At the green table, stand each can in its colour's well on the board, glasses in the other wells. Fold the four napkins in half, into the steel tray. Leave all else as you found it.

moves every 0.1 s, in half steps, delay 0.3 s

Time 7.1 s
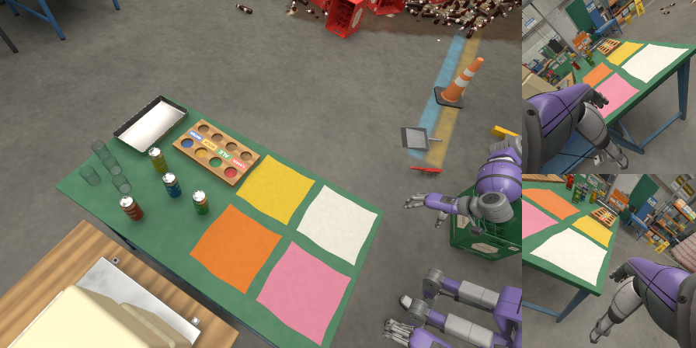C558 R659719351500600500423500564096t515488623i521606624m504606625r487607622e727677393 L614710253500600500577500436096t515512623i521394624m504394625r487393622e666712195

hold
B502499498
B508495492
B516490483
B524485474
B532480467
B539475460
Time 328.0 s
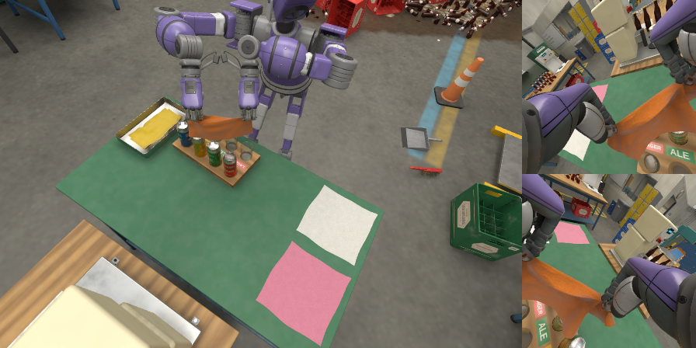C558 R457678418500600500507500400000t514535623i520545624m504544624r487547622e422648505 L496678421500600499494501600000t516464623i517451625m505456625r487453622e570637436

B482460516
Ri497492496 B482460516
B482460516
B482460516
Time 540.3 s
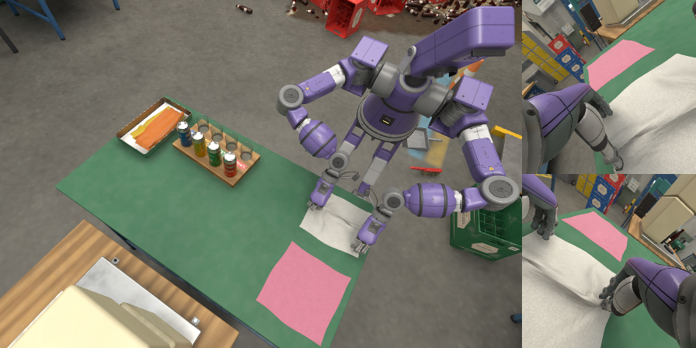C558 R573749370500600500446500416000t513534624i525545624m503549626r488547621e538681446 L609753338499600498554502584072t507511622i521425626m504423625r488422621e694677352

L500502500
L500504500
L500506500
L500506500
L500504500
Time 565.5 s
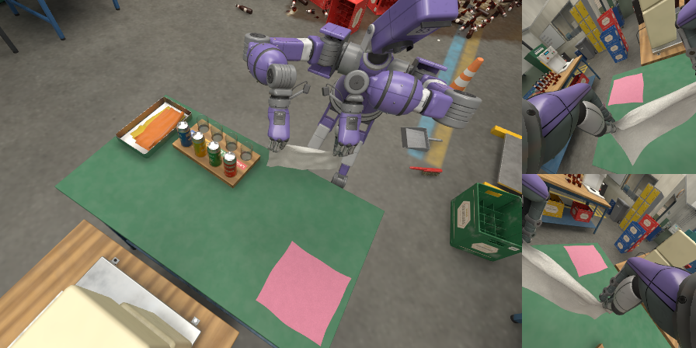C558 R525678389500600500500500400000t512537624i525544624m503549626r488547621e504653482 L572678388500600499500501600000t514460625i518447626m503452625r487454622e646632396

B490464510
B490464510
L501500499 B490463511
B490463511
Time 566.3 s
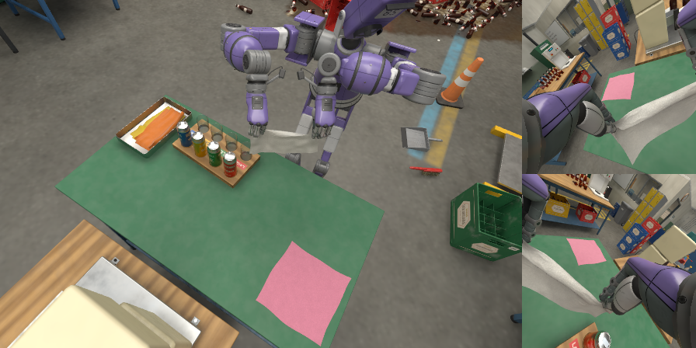C558 R509678404499600500506500400000t512537624i525544624m503549626r488547621e481653495 L556678406500600499494501600000t514460625i518447626m503452625r487454622e629632418

B488460512
B488460512
B489460512
B489459512
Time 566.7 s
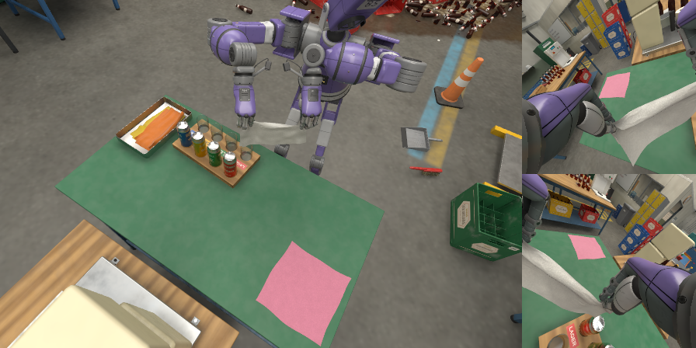C558 R499678413499600500510500400000t512537624i525544624m503549626r488547621e468653502 L546678416500600499491501600000t515460625i518447626m503452625r487454622e618632430

B489459512
B488458512
B488459512
B488458512
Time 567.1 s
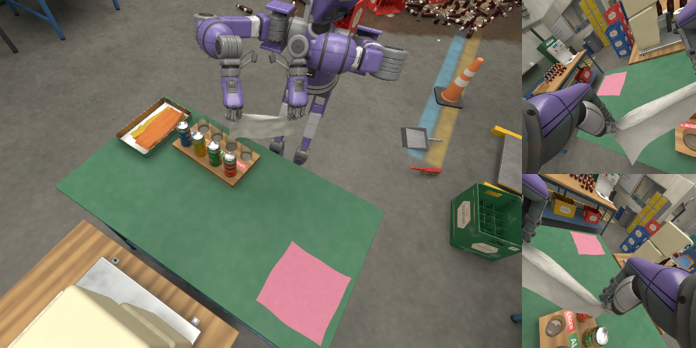C558 R489678421500600500513500401000t512537624i525544624m503549626r488547621e455653509 L536678425500600499487501599000t515460625i518447626m503452625r487454622e608632443

B488459512
B488458512
B489459512
B489460512
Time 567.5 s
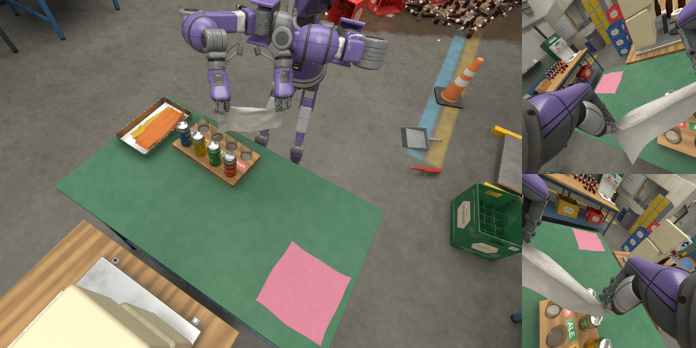C558 R478678429500600500517500401000t512537624i525544624m503549626r488547621e441653516 L524678435500600499483501599000t515460625i518447626m503452625r487454622e596632455

B489460512
B489461512
B488460512
B488461511
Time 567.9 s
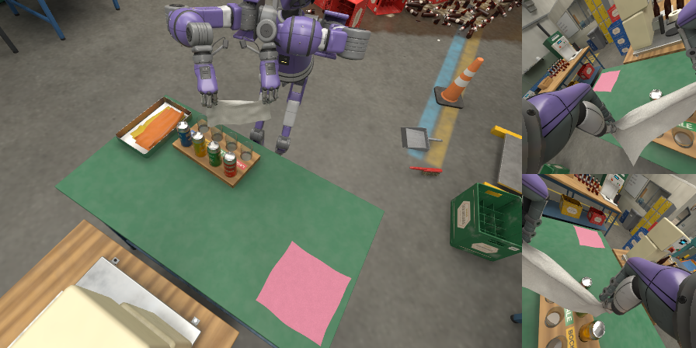C558 R466678436500600500521500402000t512537624i525544624m503549626r488547621e426653521 L513678444500600499480501598000t515460625i518447626m503452625r487454622e584632466

B489461511
B489461511
B489462511
B490463511
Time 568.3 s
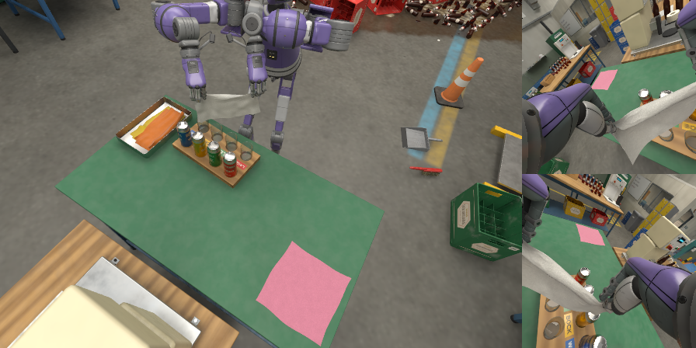C558 R456678442500600500524500403000t512537624i524544624m503549626r488547621e413653527 L502678452500600499476501597000t515460625i518447626m503452625r487454622e572632477

B490463511
B490464510
B490466510
B490466510
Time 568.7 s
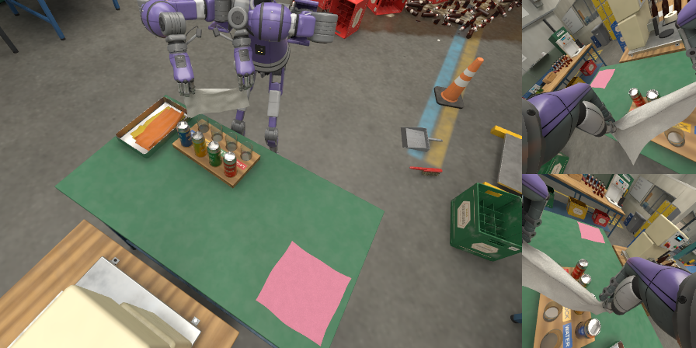C558 R445678448500600500527500404000t512537624i524544624m503549626r488547621e399653531 L491678460500600499473501596000t515460625i518447626m503452625r487454622e560632487

B491467510
B491468509
B491469509
B491470509
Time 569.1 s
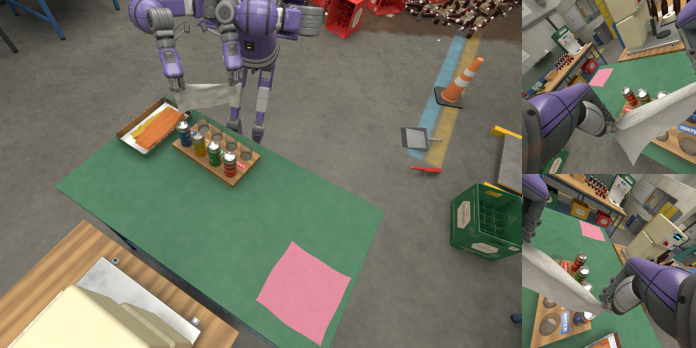C558 R435678453500600500530500405000t512538624i524544624m503549626r488547621e387653535 L481678466500600499470501595000t515460625i518447626m503452625r487454622e549632496

B492472509
B492472508
B493474507
B493475507
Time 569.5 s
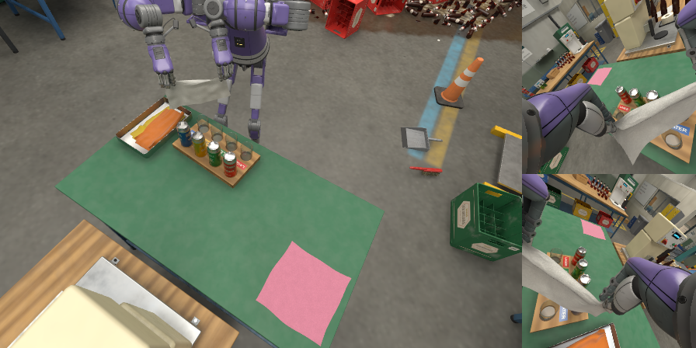C558 R426678458500600500533500406000t512538624i524544624m503549626r488547621e375653538 L471678472501600499467501594000t515460625i518447626m503452625r487454622e538632503

B493476507
B493477507
B494479506
B494480506
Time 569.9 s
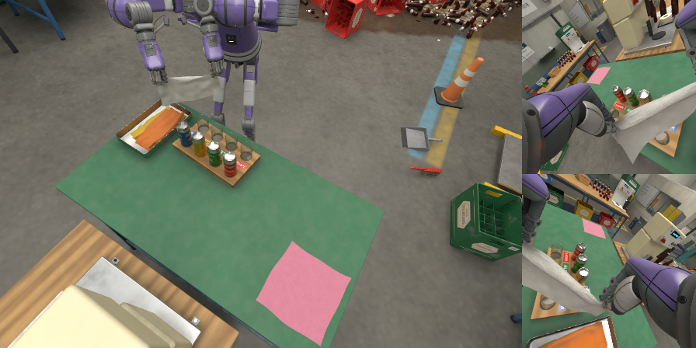C558 R418678461500600500535500406000t512538624i524544624m503549626r488547621e366653540 L463678476501600499465501594000t515460625i518447626m503452625r487454622e529632509

B495481506
B495483505
B495485504
B496486504
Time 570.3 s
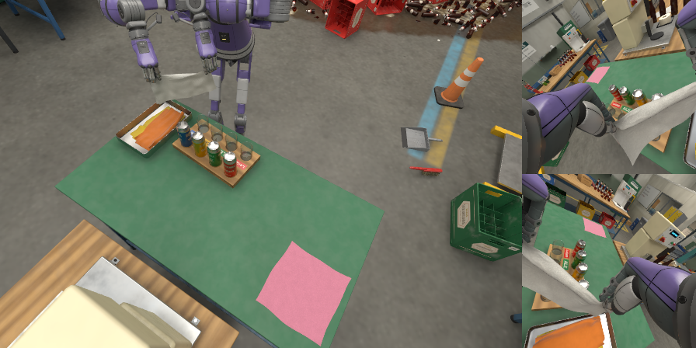C558 R412678464500600500537500407000t512538624i524544624m503549626r488547621e358653542 L456678480501600499463501593000t515460625i518447626m503452625r487454622e522632514

B497487504
B497488504
B497490503
B497492502
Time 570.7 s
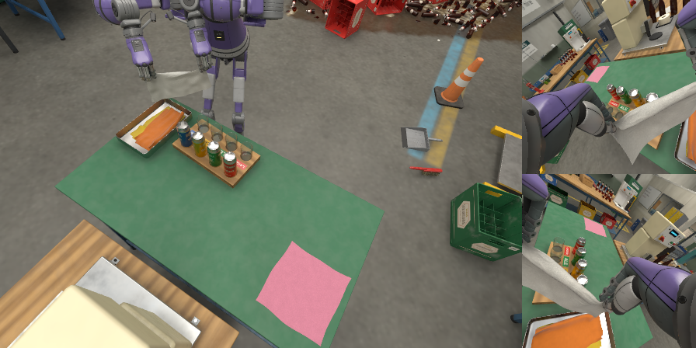C558 R407678466500600500538500408000t512538624i524544624m503549626r488547621e352653543 L452678483501600499462501592000t515460625i518447626m503452625r487454622e517632518

B498493502
B499495502
B499496501
hold
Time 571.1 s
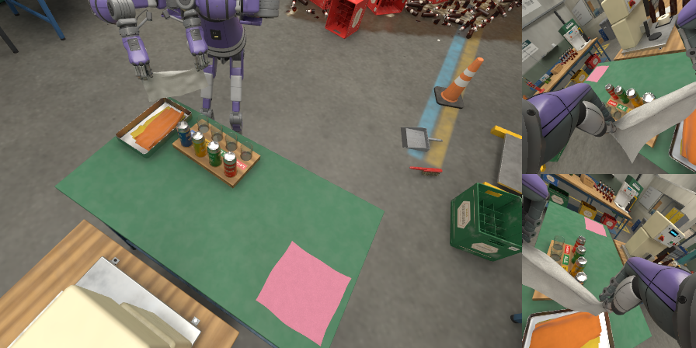C558 R404678467500600500539500408000t512538624i524544624m503549626r488547621e348653544 L448678484501600499461501592000t515460625i518447626m503452625r487454622e513632520

hold
B500498502
B499495504
B499492506
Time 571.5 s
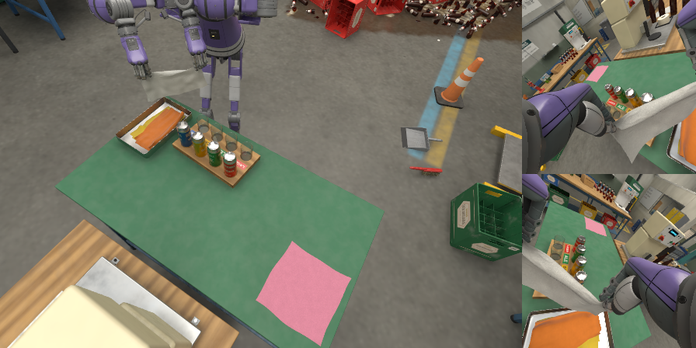C558 R403678467500600500539500408000t512538624i524544624m503549626r488547621e347653544 L447678485501600499461501592000t515460625i518447626m503452625r487454622e512632521

B499490508
B499487510
B498484513
B498481515
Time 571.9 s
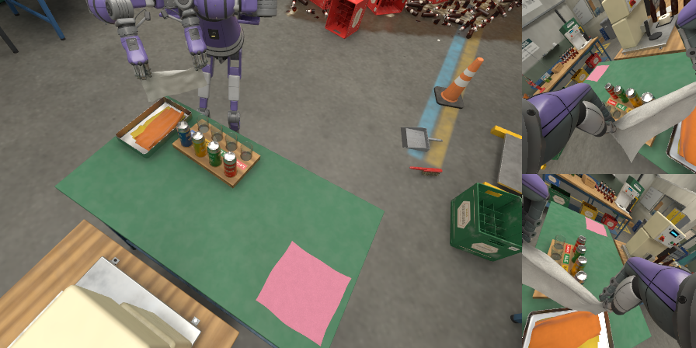C558 R403678467500600500540500408000t512538624i524544624m503549626r488547621e346653543 L447678485501600499460501592000t515460625i518447626m503452625r487454622e511632522

B498479517
B497477518
B497474520
B497472522
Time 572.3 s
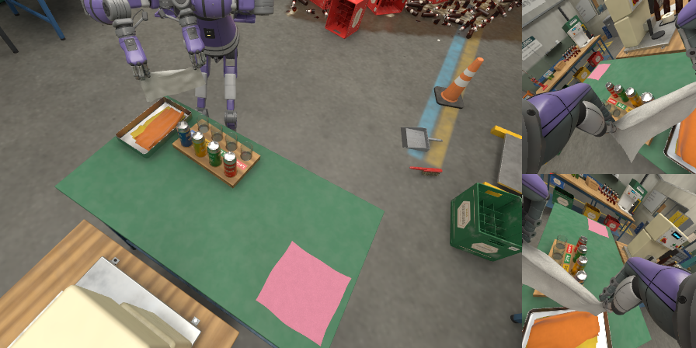C558 R402678467499600500544500410000t512538624i524544624m503549626r488547621e342653540 L445678486500600499456501590000t515460625i518447626m503452625r487454622e507632525

B497470524
B497469525
B497467526
B497465528
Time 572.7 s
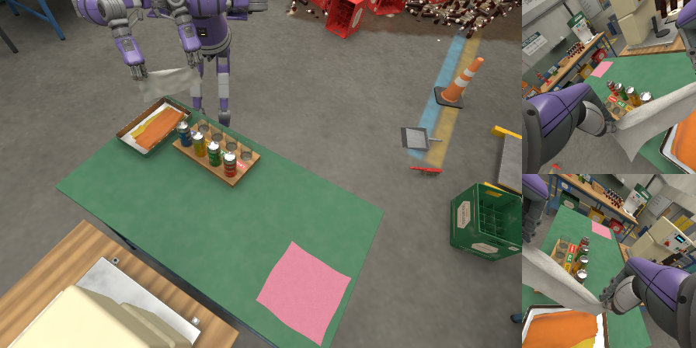C558 R399678466499600500549500413000t512538624i524544624m503549626r488547621e335653536 L441678488500600499451501587000t515460625i518447626m503452625r487454622e501632530

B497463529
B497462529
B497462530
B496462531
